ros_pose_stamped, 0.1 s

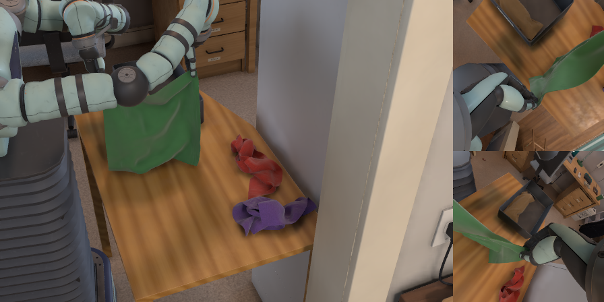R 548 -15 1075, -2 -36 -93, -8 93 -36, 0, tips 13 34 104, 17 45 104, 4 42 105. L 315 -47 1076, 25 -80 -55, 13 -53 83, 0, tips 12 -34 105, 18 -39 105, 6 -39 105. Base. Camera 367 -1332 1877, 16 76 -63, 98 -20 0
right_pose: {position: {x: 0.5476, y: -0.0147, z: 1.0753}, orientation: {x: 0.040, y: -0.982, z: 0.183, w: 0.019}}
right_gripper: {position: 0.0000}
right_thumb: {thumb_x: 0.0130, thumb_y: 0.0339, thumb_z: 0.1038}
right_index: {index_x: 0.0166, index_y: 0.0448, index_z: 0.1043}
right_middle: {middle_x: 0.0044, middle_y: 0.0420, middle_z: 0.1050}
left_pose: {position: {x: 0.3154, y: -0.0471, z: 1.0756}, orientation: {x: 0.872, y: 0.118, z: 0.077, w: 0.468}}
left_gripper: {position: 0.0000}
left_thumb: {thumb_x: 0.0116, thumb_y: -0.0339, thumb_z: 0.1049}
left_index: {index_x: 0.0185, index_y: -0.0394, index_z: 0.1046}
left_middle: {middle_x: 0.0057, middle_y: -0.0391, middle_z: 0.1055}
base: {forward: 0.0000, left: 0.0000, turn_left: 0.000}

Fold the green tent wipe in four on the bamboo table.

right_pose: {position: {x: 0.5435, y: 0.0045, z: 1.0813}, orientation: {x: 0.040, y: -0.985, z: 0.169, w: 0.021}}
right_gripper: {position: 0.0002}
right_thumb: {thumb_x: 0.0149, thumb_y: 0.0523, thumb_z: 0.0954}
right_index: {index_x: 0.0165, index_y: 0.0348, index_z: 0.1000}
right_middle: {middle_x: 0.0043, middle_y: 0.0355, middle_z: 0.1012}
left_pose: {position: {x: 0.3067, y: -0.0286, z: 1.0818}, orientation: {x: 0.874, y: 0.117, z: 0.078, w: 0.464}}
left_thumb: {thumb_x: 0.0148, thumb_y: -0.0569, thumb_z: 0.0946}
left_index: {index_x: 0.0154, index_y: -0.0252, index_z: 0.0975}
left_middle: {middle_x: 0.0039, middle_y: -0.0319, middle_z: 0.1017}
